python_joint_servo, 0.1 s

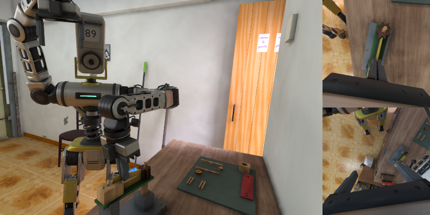R joints 156 3 -114 55 154 -115 52, 341 -25 1411, 0 0 -100, 0 100 0, 110. L joints 96 29 -96 74 95 -98 -5, 516 192 1028, -11 13 -99, 75 66 0, 2. Torso joints 457. Base. Camera 989 213 1311, -97 16 -17, 16 99 5
right.servo_j([2.719, 0.054, -1.982, 0.955, 2.688, -2.014, 0.915])
right.gripper.move(0.110)
left.servo_j([1.683, 0.511, -1.683, 1.284, 1.666, -1.715, -0.080])
left.gripper.move(0.002)
torso.move(0.457)
base.move(0.000, 0.000, 0.000)

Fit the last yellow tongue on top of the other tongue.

right.servo_j([2.717, 0.053, -1.982, 0.954, 2.687, -2.013, 0.915])
left.servo_j([1.669, 0.511, -1.687, 1.282, 1.658, -1.703, -0.082])
left.gripper.move(0.000)
